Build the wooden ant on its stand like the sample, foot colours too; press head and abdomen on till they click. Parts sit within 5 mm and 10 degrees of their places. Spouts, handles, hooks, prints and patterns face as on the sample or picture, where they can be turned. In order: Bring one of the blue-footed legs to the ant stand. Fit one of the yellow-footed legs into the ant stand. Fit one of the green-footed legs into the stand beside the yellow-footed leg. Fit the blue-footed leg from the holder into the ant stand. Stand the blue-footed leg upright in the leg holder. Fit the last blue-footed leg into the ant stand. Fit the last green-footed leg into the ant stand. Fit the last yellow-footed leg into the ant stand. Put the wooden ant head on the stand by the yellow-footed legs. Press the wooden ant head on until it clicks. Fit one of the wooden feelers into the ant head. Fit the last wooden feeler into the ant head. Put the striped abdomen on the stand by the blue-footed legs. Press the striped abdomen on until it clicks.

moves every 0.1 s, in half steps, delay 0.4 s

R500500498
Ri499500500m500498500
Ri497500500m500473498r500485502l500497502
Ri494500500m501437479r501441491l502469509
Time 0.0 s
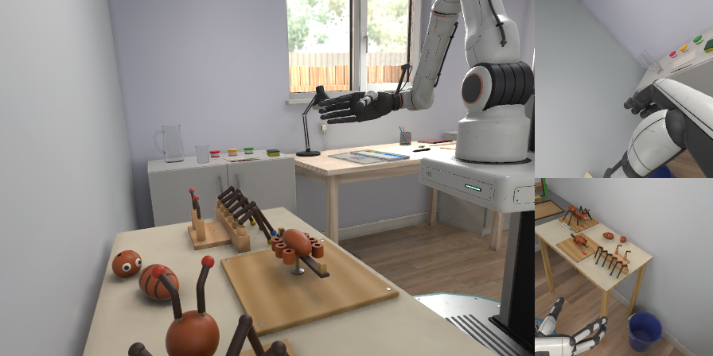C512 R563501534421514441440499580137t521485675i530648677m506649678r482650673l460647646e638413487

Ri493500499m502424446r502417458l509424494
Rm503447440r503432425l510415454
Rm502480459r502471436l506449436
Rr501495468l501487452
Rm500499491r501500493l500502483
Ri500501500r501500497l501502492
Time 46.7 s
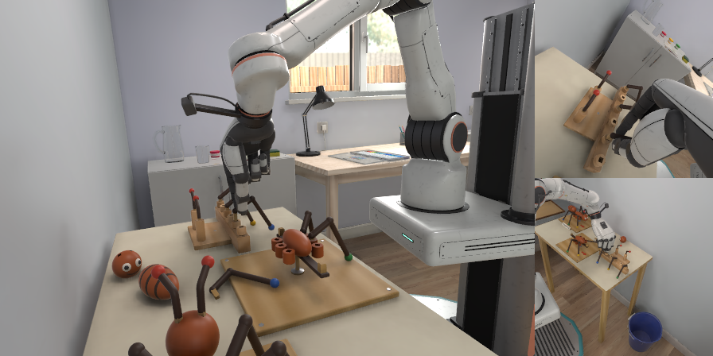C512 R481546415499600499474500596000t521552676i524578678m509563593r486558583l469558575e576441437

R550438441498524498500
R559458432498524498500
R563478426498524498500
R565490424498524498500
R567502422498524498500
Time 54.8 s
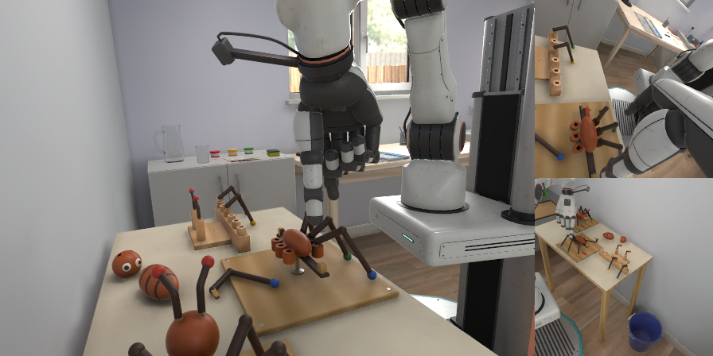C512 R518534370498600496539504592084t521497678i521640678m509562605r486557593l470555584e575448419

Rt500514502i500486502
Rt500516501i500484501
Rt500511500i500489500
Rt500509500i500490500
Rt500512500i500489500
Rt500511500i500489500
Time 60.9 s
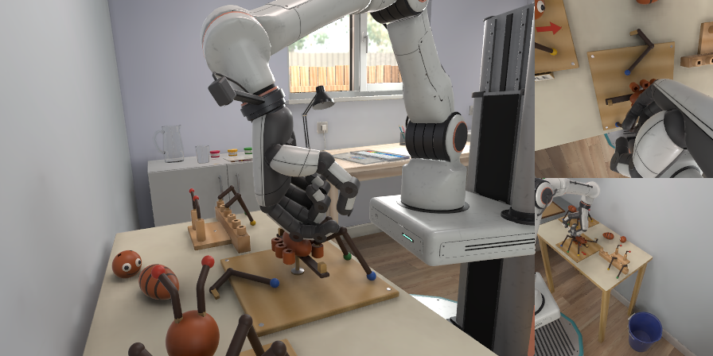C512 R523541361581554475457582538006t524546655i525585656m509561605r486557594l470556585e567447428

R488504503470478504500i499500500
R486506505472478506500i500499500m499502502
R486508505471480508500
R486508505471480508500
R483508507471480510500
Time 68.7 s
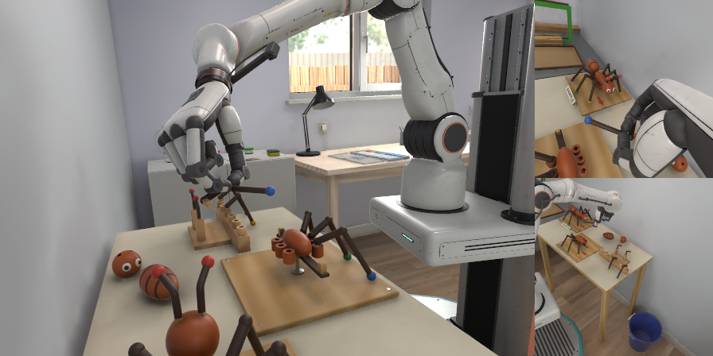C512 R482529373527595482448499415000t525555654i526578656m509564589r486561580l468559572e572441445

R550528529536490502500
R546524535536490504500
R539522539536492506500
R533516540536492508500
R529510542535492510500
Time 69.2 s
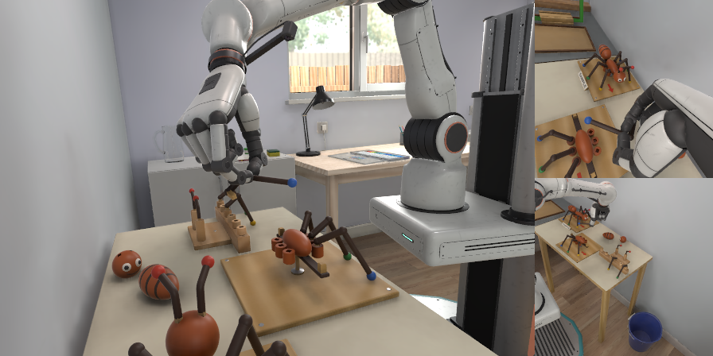C512 R491529379527596504452517414000t525555654i526578656m509564589r486561580l468559572e578439445

R523504542535492512500
R517500541535494514500
R511494541533494518500
R507490541531492520500
R502482536531492522500
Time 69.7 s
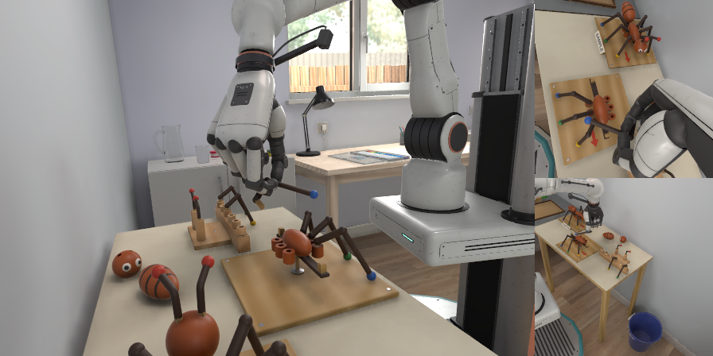C512 R500533391519591536455540421000t525555654i526578656m509564589r486561580l468559572e585437446

R498480534529494522500
R494474530526492524500
R490470527526492526500
R489464521524492530500
R487460515522492530500
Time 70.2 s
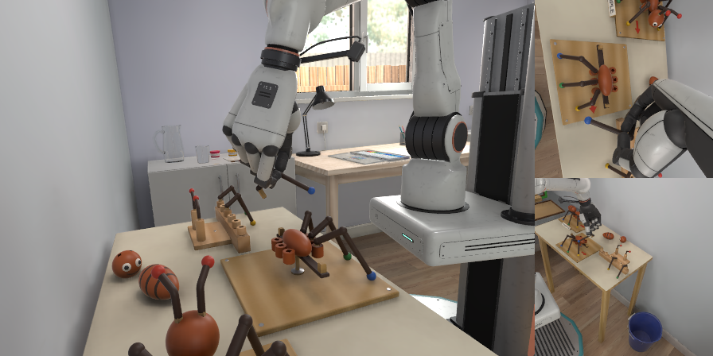C512 R500529403501579561449553432000t525555654i526578656m509564589r486561580l468559572e593436447

R485454511520490531500
R485454507518490531500
R488456503514490529500
R490466499512490527500
R494502500509492519500
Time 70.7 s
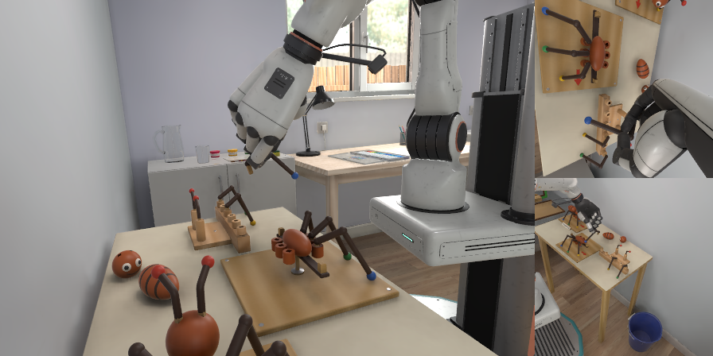C512 R496519409478562576439552440000t525555654i526578656m509564589r486561580l468559572e599435450

R496540500
R498562502
R500568504
R502570504
R504570504
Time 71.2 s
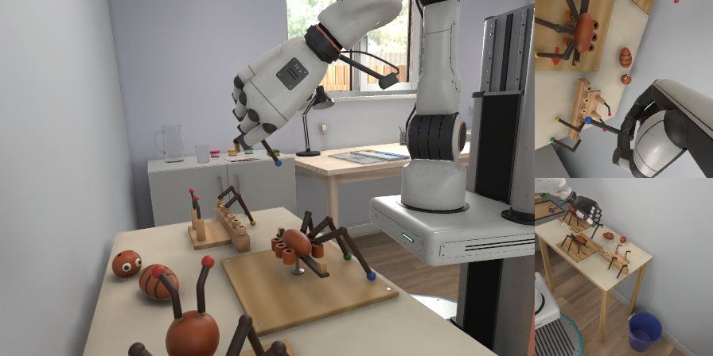C512 R492513409460547579433544440000t525555654i526578656m509564589r486561580l468559572e603434454

R504568502
R502568502
R502568504
R502560504
R502544502
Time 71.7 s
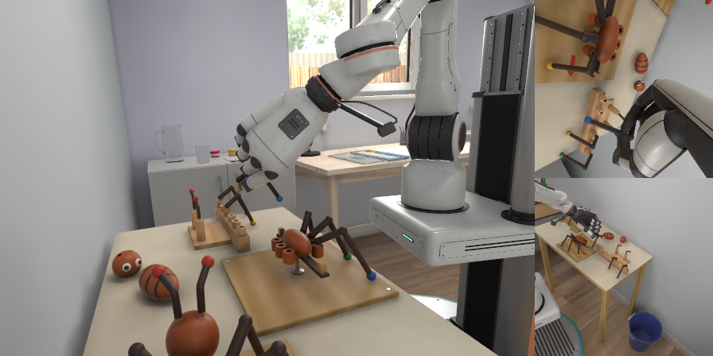C512 R492531409460546579433544440000t525555654i526578656m509564589r486561580l468559572e598435448

R502528502
R502514502
hold
hold
R500496502500500502500
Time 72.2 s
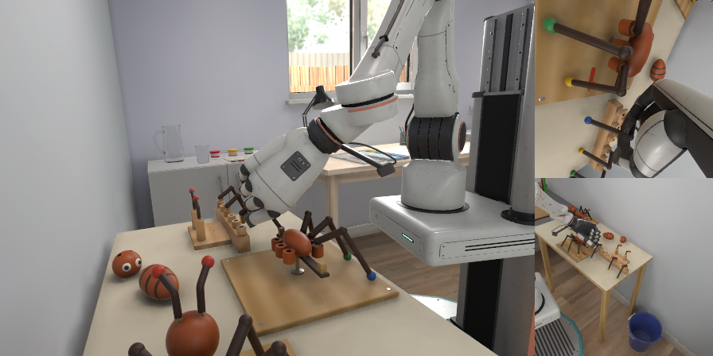C512 R492547409460546579433544440000t525555654i526578656m509564589r486561580l468559572e592437441

hold
hold
R500500502500502500500
R500500502502504500500
R500498500506508502500
R500498500508512505500
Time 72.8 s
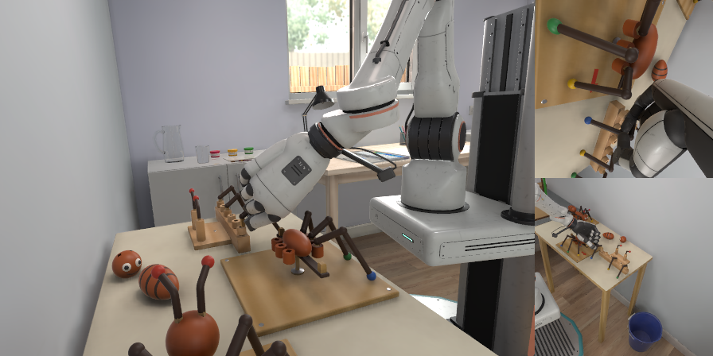C512 R492548409459546579433544440000t525555654i526578656m509564589r486561580l468559572e591437440

R498500500510512507500
R498500500510512507500
R500500500506510504500
R500500502504506502500
hold
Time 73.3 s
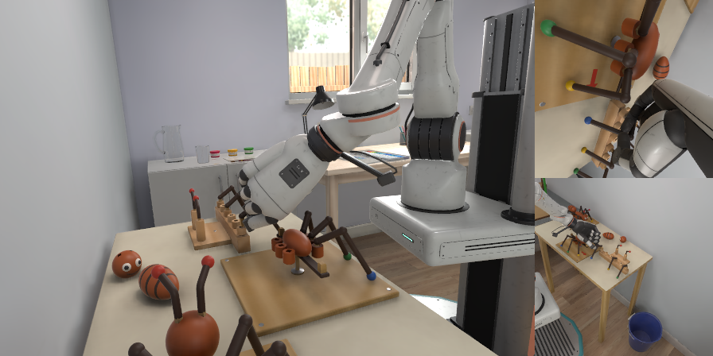C512 R492548409463543583429544446000t525555654i526578656m509564589r486561580l468559572e589438437

hold
hold
Rt501508497i501491496
R502498500i502491496
R502500500t501509496i502491495
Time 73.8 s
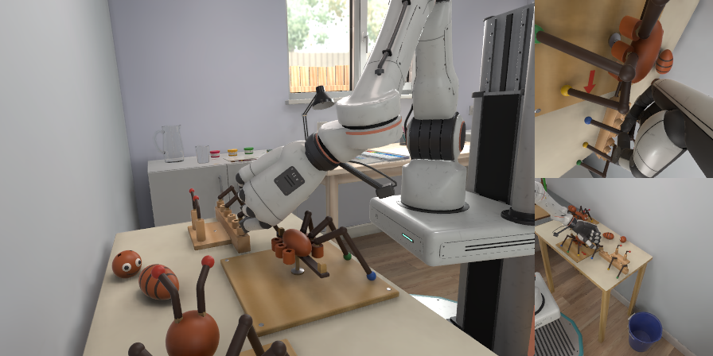C512 R492548409468537587424544453000t525555654i526578656m509564589r486561580l468559572e585440432

R502502502i502490495
R502504502
R502504502
R500504502
R500504502
hold
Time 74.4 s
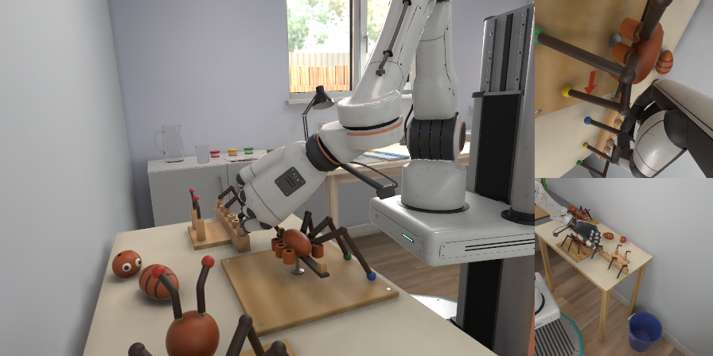C512 R492548409468537587424544453000t525555654i526578656m509564589r486561580l468559572e585440432

hold
hold
R502502502
R502506502
R500506502
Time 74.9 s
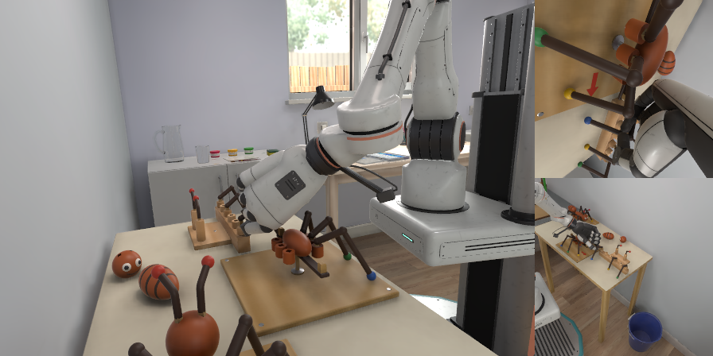C512 R492550409468537587424545453000t525555654i526578656m509564589r486561580l468559572e585440431

R500506502502498500500
hold
hold
hold
Rt501505498i501495497
Rt500499500i500499500
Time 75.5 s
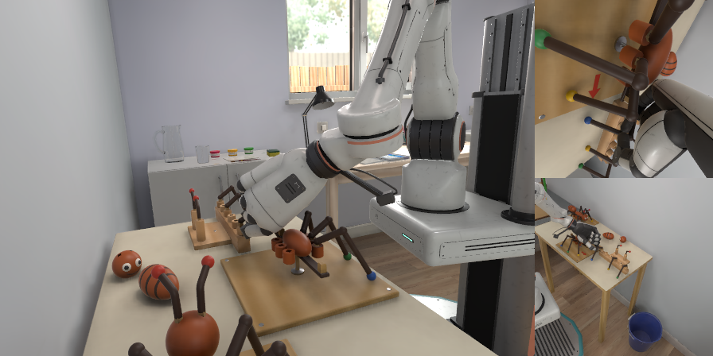C512 R492551409468537587424545453000t525555654i526578656m509564589r486561580l468559572e584441430

Ri500501500
Rt500498500i500502500
Rt500498500i500503500
Rt500497500i500503500
Rt500495500i499506500m500499506r500497504l501498504
Rt500495500m500499508r500498504
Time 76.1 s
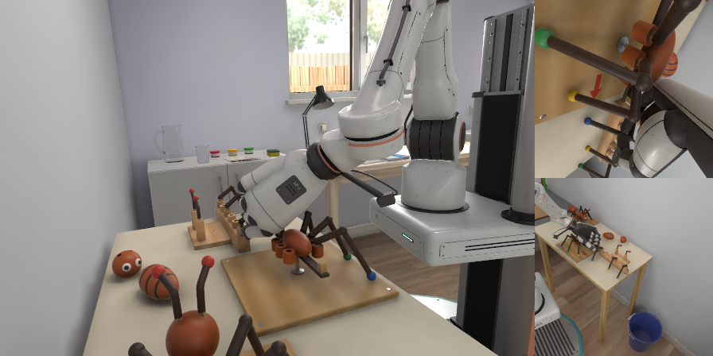C512 R492551409467536587424545453000t525554654i526578657m509564589r486561580l468559572e584441430

Ri499504500m500500508r500497509l501497505
Rm499500508r500499506l501499507
Rm499499507
Rr500500503l501500505
Rm500500503r500500503
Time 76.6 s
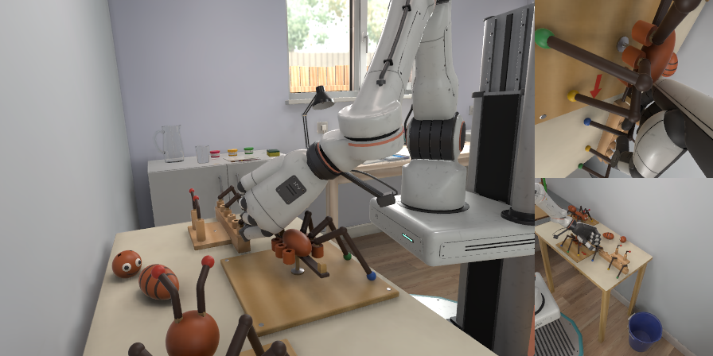C512 R492551409467536587424545453004t525549654i525585656m509563594r486559583l469557575e584441430

Rm500500502r500500503l500500502
Rr500500503l500500501
Rr500499502
Rm500501501
R502498498
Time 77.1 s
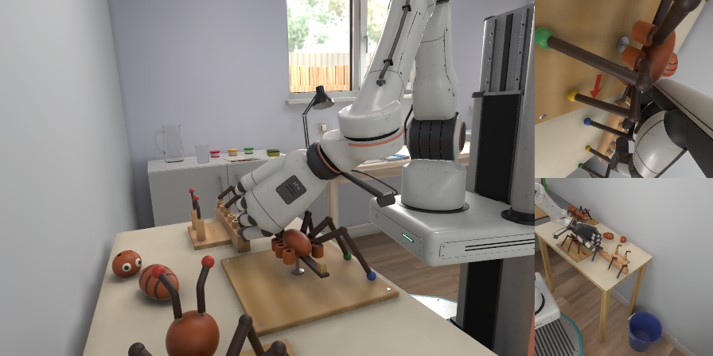C512 R492551409467536587424545453006t524547654i525587657m509561603r486558591l470555584e584441430

R504496494
R507494486
R507490480
R507490480
R507492488
R505494492
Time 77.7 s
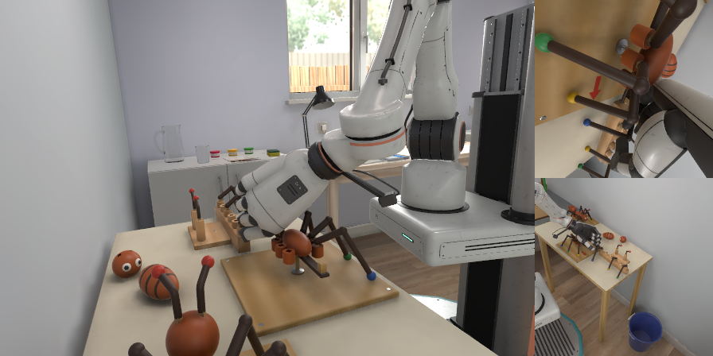C512 R493551408467536587424545453006t525547654i525587657m509562605r486557594l470555585e584441430

hold
hold
hold
hold
R500484502
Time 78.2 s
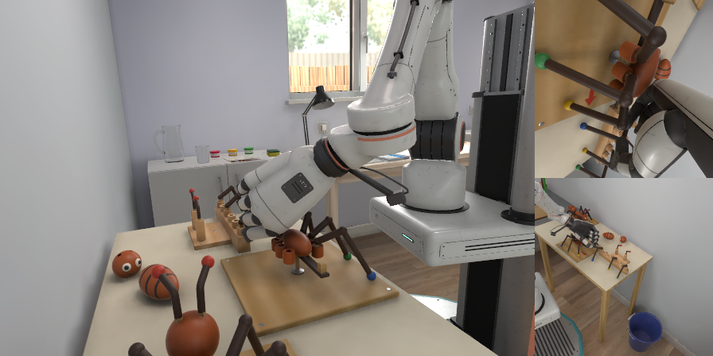C512 R494549404467536587424545453006t525547654i525587657m509562605r486557594l470555585e585441429

R500470502
R502462502
R502468502
R500478500
hold
hold
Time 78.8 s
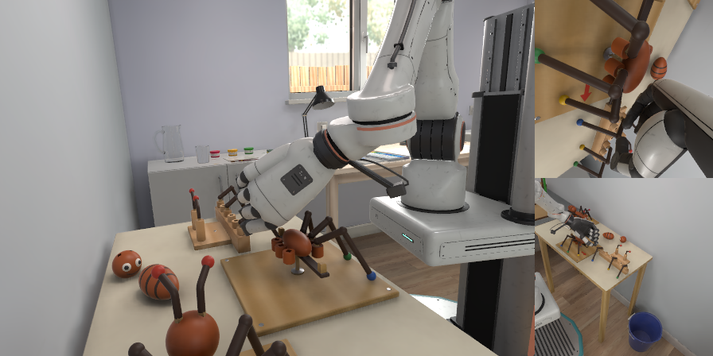C512 R494545404467536587424545453006t525547654i525587657m509562605r486557594l470555585e586440430

hold
Rt500499502i499502503
Rt500490511i497514514
Rt499468521i496537521
Rt501449519i496550515
Rt500452508i500541504
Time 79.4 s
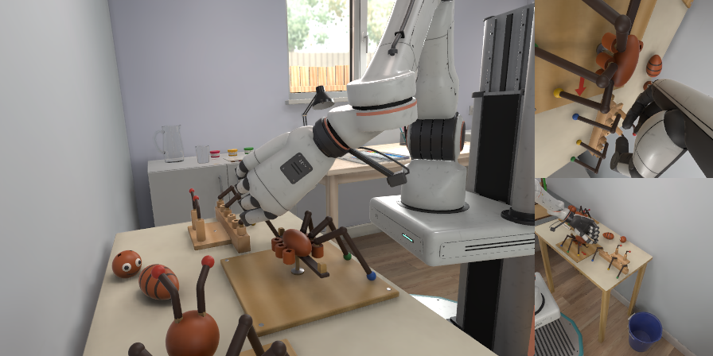C512 R494542404467536587424545453007t525547654i525587657m509562605r486557594l470555585e587439432

Rt497471499
Rt497489497i502507498
Ri500503499
hold
Rt500508502i500494501
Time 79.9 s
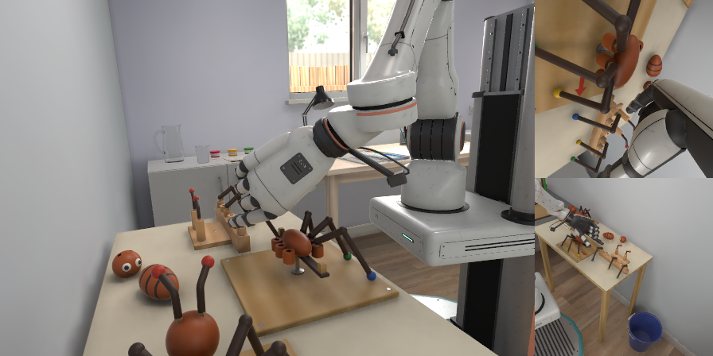C512 R494542404467536587424545453092t524491677i521645677m509562605r486557594l470555585e587439432

Rt500514502i500488502
Rt500513501i500488501
Ri500495498
hold
Rt500502500i500495499
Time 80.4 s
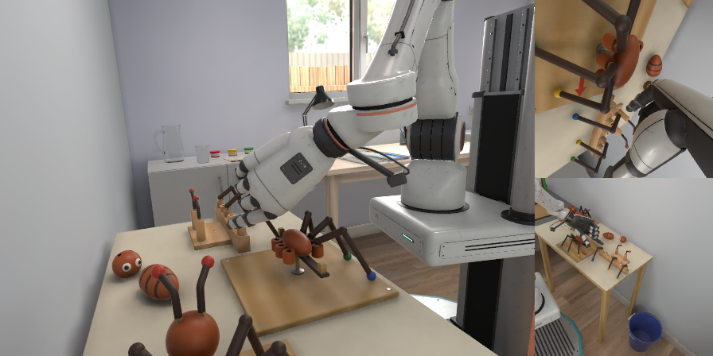C512 R494542404468536587424545453091t522489676i522640679m509562605r486557594l470555585e587439432

Rt500507500i500490500
Rt500510500i500488500
Rt500510500i500488500
Rt500509500i500488500
Rt500509500i500488500
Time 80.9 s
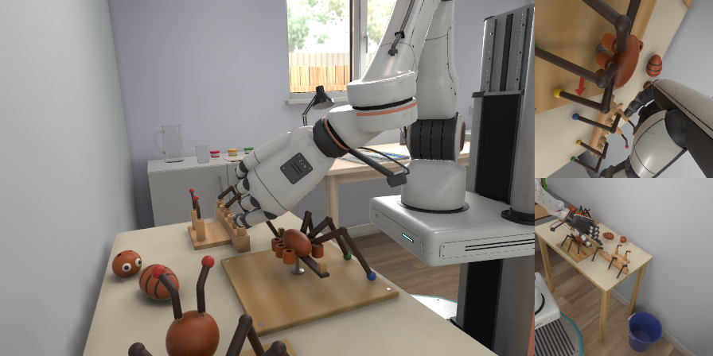C512 R494542404467536587424545453073t522501677i522628678m509562605r486557594l470555585e587439432

Rt500509500i500488500
Rt500509500i500488500
Rt500510500i500488500
Rt500510500i500488500
Rt500511500i500489500
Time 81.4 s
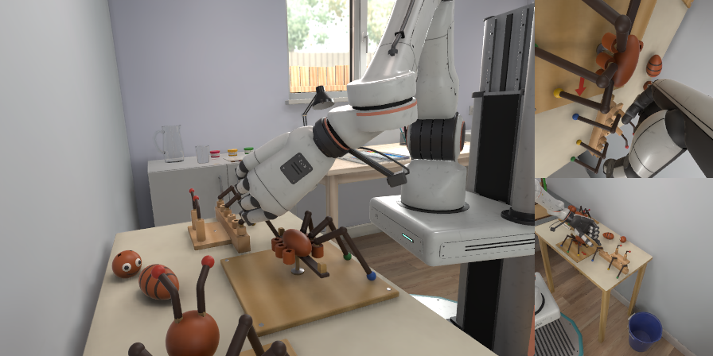C512 R494542404468536587424545453047t522517677i522607678m509562605r486557594l470555585e587439432

Rt500512500i500494500
Rt500512500i500496500
Rt500504499
Rt500504498i501494498m500500499r500500499l500500499
Rt499502500i499500500m500499500r499500500l501500500
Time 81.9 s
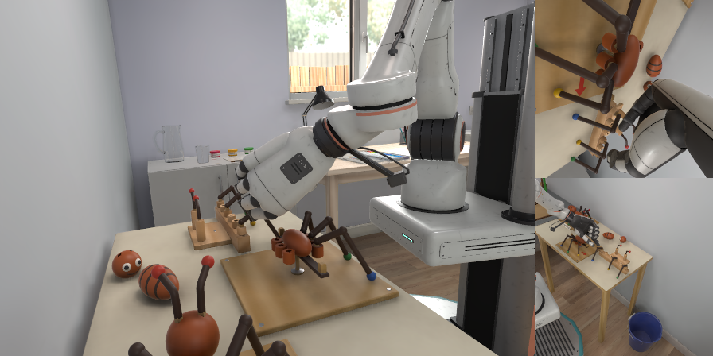C512 R494542404468536587424545453022t522533677i522589678m509562605r486557594l470555585e587439432

Rt499503500i499501500m500500501
Rt499503501m500500501r500500501l500500501
Rt500502499i500498499r501500500
Rt501508498i501492498m500500496r500501497l500501497
Rt500502500i500501500m500500499r500501500l501500500
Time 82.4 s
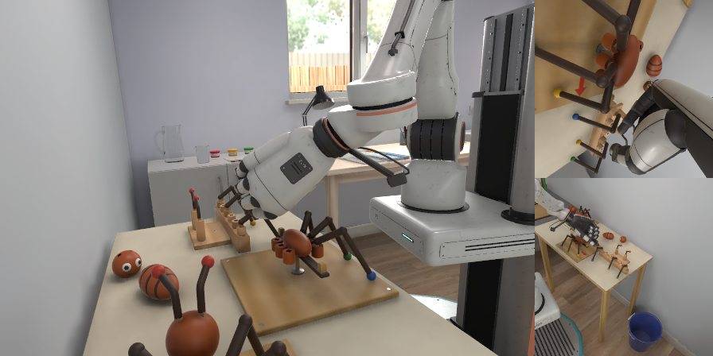C512 R494542404468536587424545453010t521542676i522585678m509562605r486557593l470555584e587439432

Rm500500501r500500501
hold
hold
R502490502
R502482504498504502500
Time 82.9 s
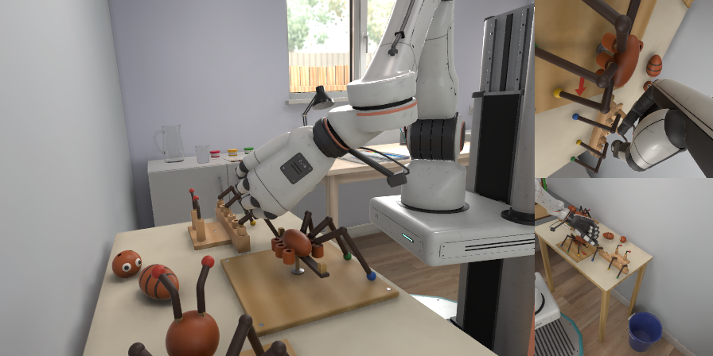C512 R494542404468536587424545453004t522547676i523583677m509562604r486558593l470556584e587439432

R500484504490512503500
R498494506483518507500
R500498506481524509500
R499500508481526509500
R499500508479528511500
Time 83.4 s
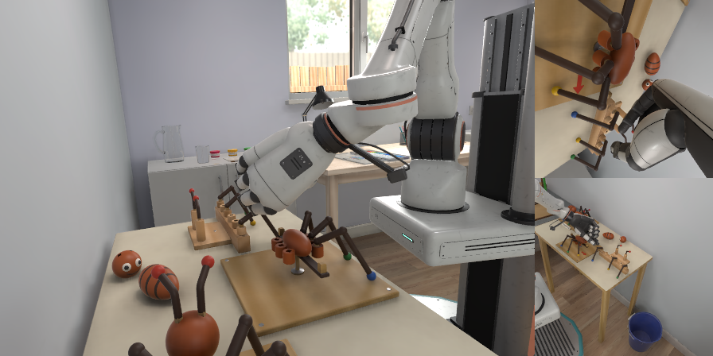C512 R494540404469537587423544454007t521546676i522586678m509562606r486557594l470555585e588439433

R500500506479528513500
R500498506479528511500
R498498506479528511500
R496498504481528511500
R498500504481528511500
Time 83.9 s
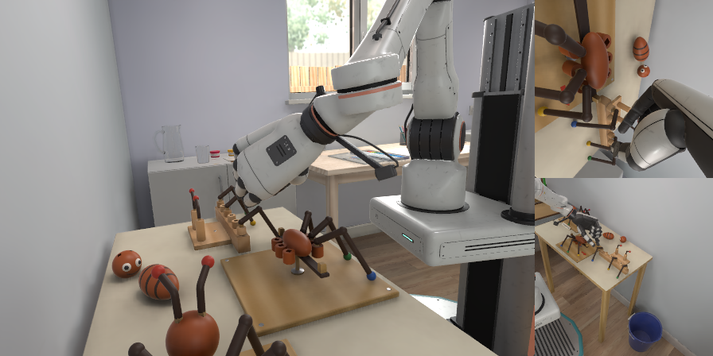C512 R495540405486552584410529467007t521546676i522586678m509562606r486557594l470555585e587439433

R498498504481526513500
R498496504481528513500
R498496504481528511500
R496498504483528511500
R494496504483528513500
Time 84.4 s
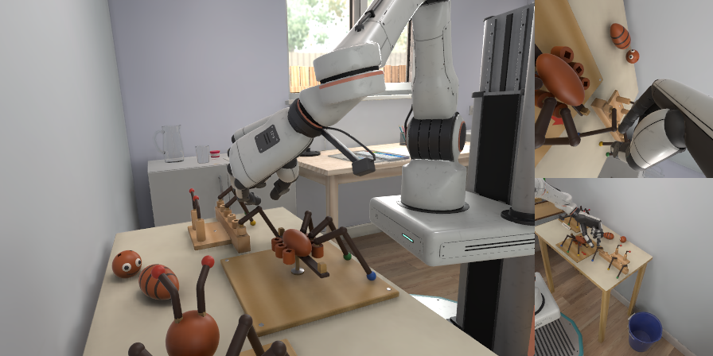C512 R495541406501567574402514488007t521546676i522586678m509562606r486557594l470555585e585439433

R496496504483530513500
R496496504483530513500
R494496504483528513500
R494494502483528513500
R494494504483530511500
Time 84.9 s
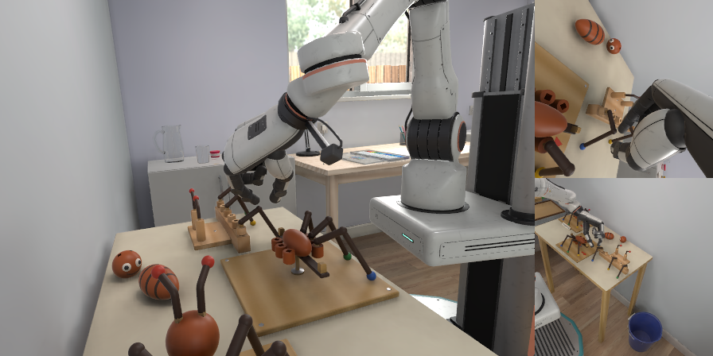C512 R494541406510580560401503513007t521546676i522586678m509562606r486557594l470555585e584440434

R492494503485530511500
R492494503485530513500
R494494504485530513500
R494492504485530513500
R492492503485530513500
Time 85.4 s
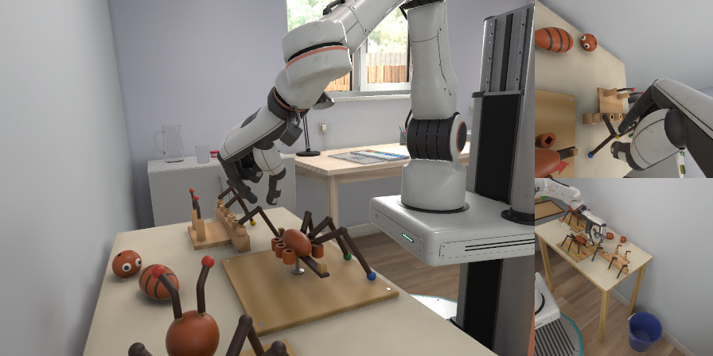C512 R492541405515590542409496541007t521546676i522586678m509562606r486557594l470555585e583440434

R492492505487530513500
R492492505487530511500
R492490505487530511500
R490490505487530513500
R492490505487532513500
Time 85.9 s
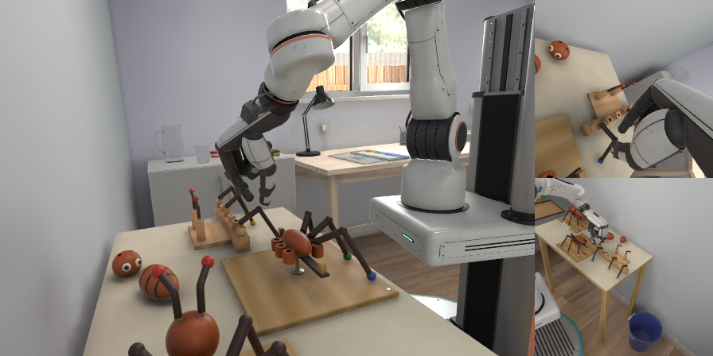C512 R490540405512596524425493566007t521546676i522586678m509562606r486557594l470555585e582440435

R492490505487532511500
R491490507487530511500
R493492508489528511500
R496494506491524509500
R496504504496514506500
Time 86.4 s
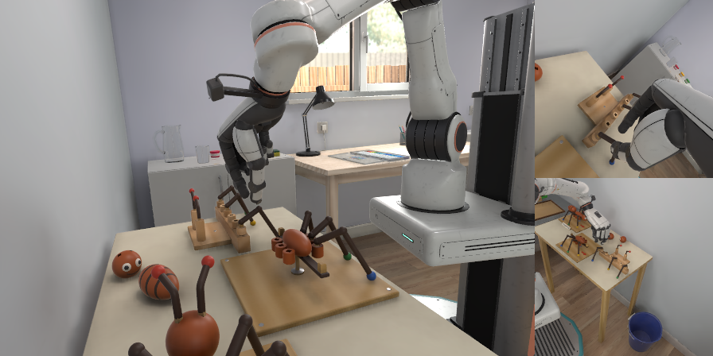C512 R487538405505599508448496585007t521546676i522586678m509562606r486557594l470555585e580440435

R498514504498506502500
hold
R502502502
hold
hold
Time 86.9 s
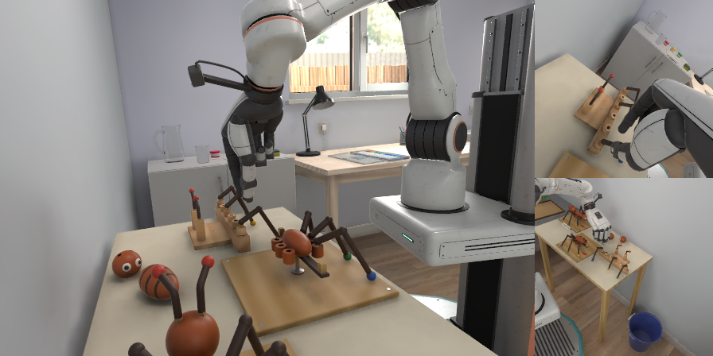C512 R484538405498600500467499594007t521546676i522586678m509562606r486557594l470555585e579440436

R500512502
R500526502
R500538504
R500540504
R502536502
R502526500
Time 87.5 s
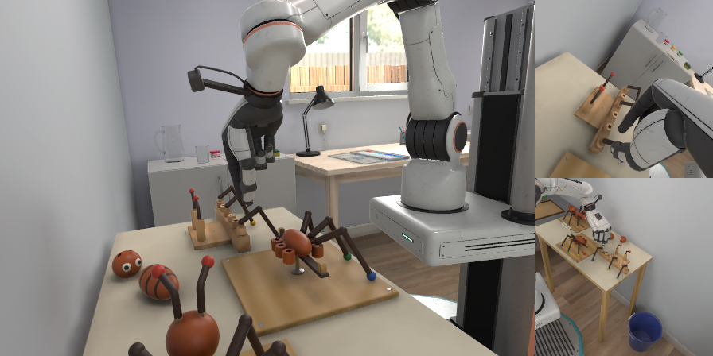C512 R484540405498600500467500594007t521546676i522586678m509562606r486557594l470555585e578441435

R502512502
hold
hold
hold
Rt500503500i500499500
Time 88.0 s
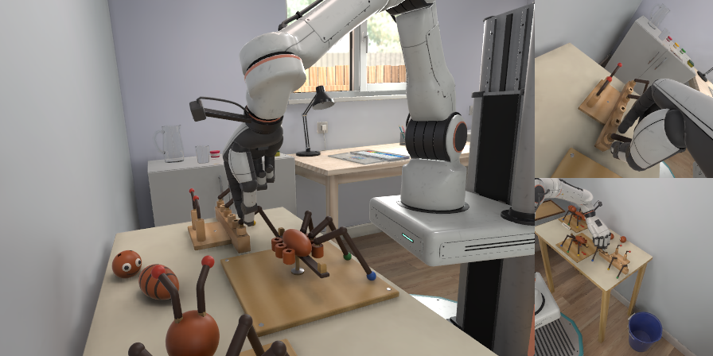C512 R484550405498600500467500594007t521546676i522586678m509562606r486557594l470555585e575442433

Rm500500499r500500499l500500499
Rt500505499i500497499m500500496r500500496l500501497
Rt500504500i500497500m499500500r499500500l500501500
Ri500498501m500500501r500500501l500500501
Rt500503501i500499501r500500502
Rt500504500i501496500
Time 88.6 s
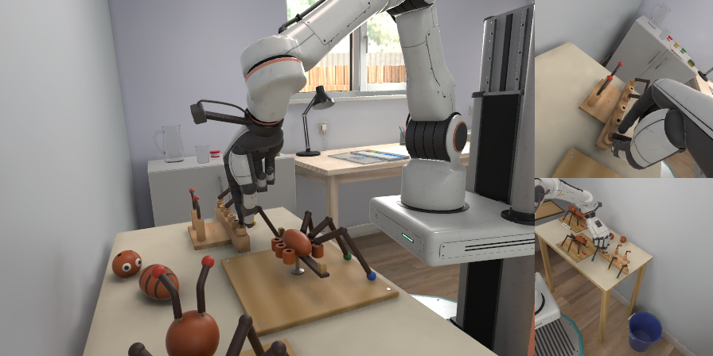C512 R484550406498600500467500594004t521549676i522585678m509562605r486557593l470555584e575442433

Rt500499500i501495500
Rt500503499i500498499
Rt500507498i500496498m500500497r500500497l501500497
Rm500499495r500500496
Ri501496499m500500495r500500496l501501496
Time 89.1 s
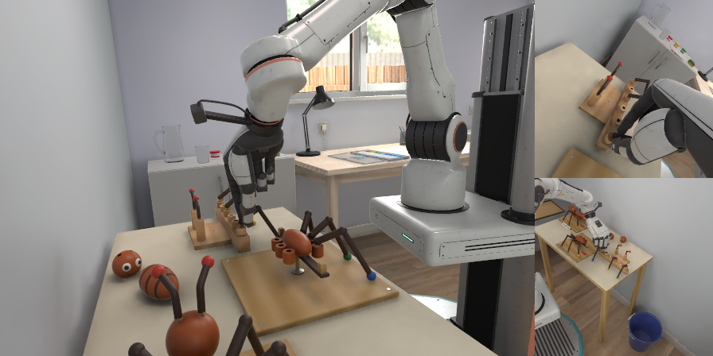C512 R484550406498600500467500594000t521553677i523582679m509562605r486557594l470556584e575442433

Ri501495499m500500495r500500496l501501496
Rm500500496r500500496
Rm500500496r500501496l500501497
hold
R502496502t501507498i500494498m500500498r499502498
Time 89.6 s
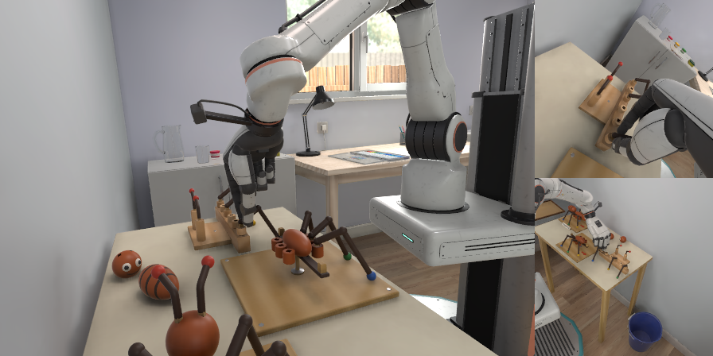C512 R484550406498600500467500594000t521553677i523582678m509562600r486557589l470556580e575442433

R502488502t502513496i502488496m500500498r499502498l500500499
R502478502t503518494i503483494m500501497r499501498l500501498
R502466500500494500500t502518494m500501496r500501497l500501497
R500458498500488500500m500501496r500501497l500501497
R502462498500480500500
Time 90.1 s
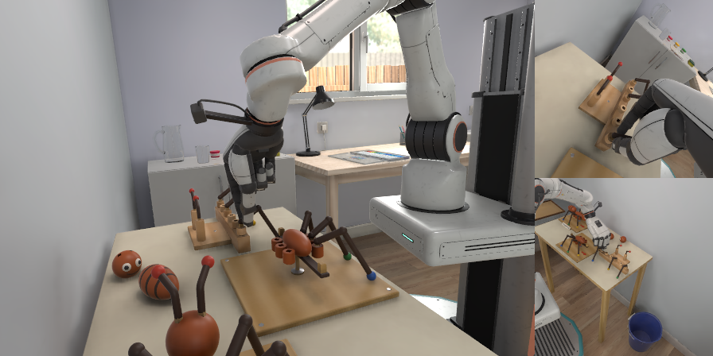C512 R484550406498600500467500594000t521553677i523581678m509562595r486558585l470558577e575442433

R502470498500470500500m500500498r500502498
R504478496500464500500
R504480494500462500500
R504482494500462502500
R504484494500464502500
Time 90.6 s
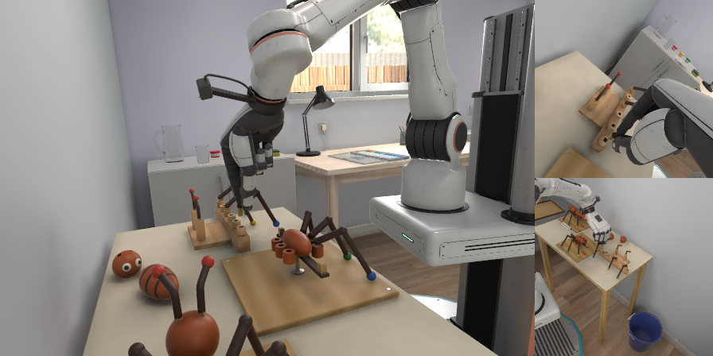C512 R484541405499600500456499590000t521554676i523581678m509564590r486560581l469559573e580440436

R507484492498464502500
R507484490498462500500
R507486490500462500500
R507486490500464502500
R507488488498464502500
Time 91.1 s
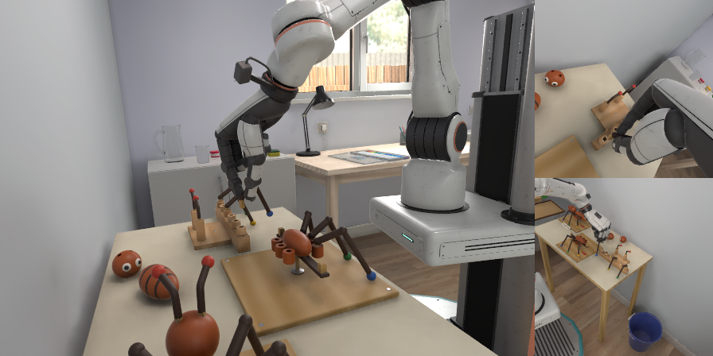C512 R485537403498600501428498569000t521554676i523581678m509564590r486561580l469559573e589437443

R507488488498464502500
R507490488498464502500
R507490488498464502500
R509490489500462500500
R509492487500462500500
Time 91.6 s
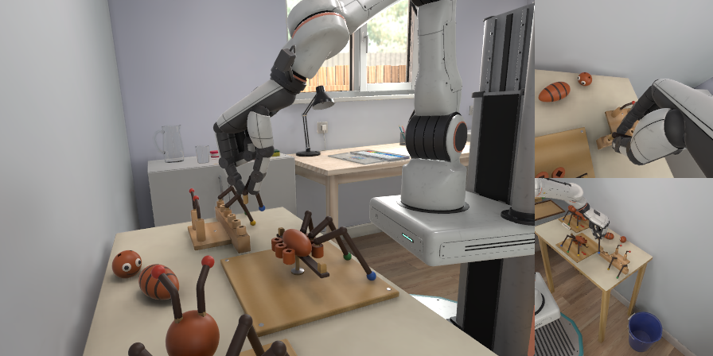C512 R487533400498600501408498539000t521554676i523581678m509564590r486561580l469559573e597435450

R507492486498464502500
R507494486498464502500
R507494486498464500500
R507494486498464500500
R507494486498464500500
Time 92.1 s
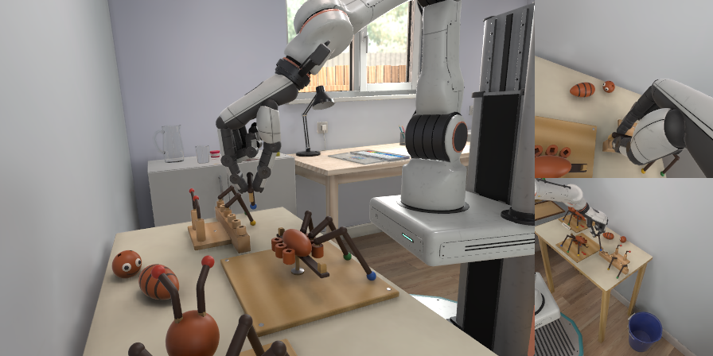C512 R489531396497600501400497505000t521554676i523581678m509564590r486561580l469559573e603434455

R507496486498462500500
R507496486498462500500
R507496486498464500500t503517494
R507496484496464500500
R507498484496464500500
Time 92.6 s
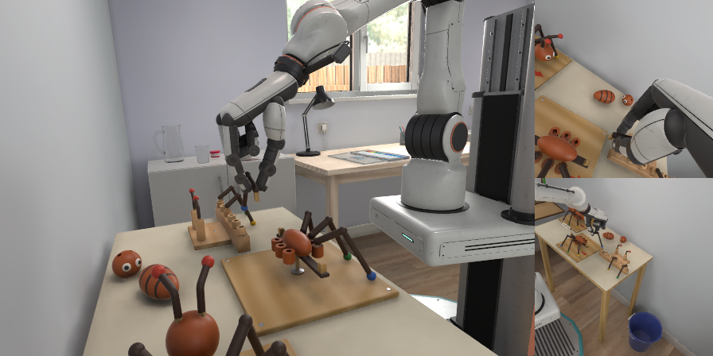C512 R491530391497600500405497470000t521554676i523581678m509564589r486561580l469559573e606434457

R507498484498462500500
R509498485498462500500
R509500485498462498500
R509500485498464498500
R507500484498464498500
